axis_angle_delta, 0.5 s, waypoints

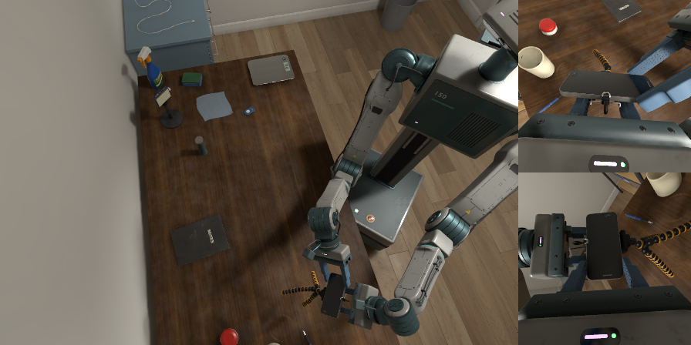R 750 -80 267, 48 62 -62, 13 -75 -65, 59. L 793 -52 241, 11 -61 -78, -97 -23 5, 42. Camera 951 -228 1264, -35 -23 -91, -54 84 -1

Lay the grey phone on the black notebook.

right position: 0.1 -0.3 0.5; rotation: -0.95 -0.29 0.12 13.7; gripper: 4.9
left position: 0.0 -0.2 -0.3; rotation: 0.75 0.66 -0.02 0.3; gripper: 3.2
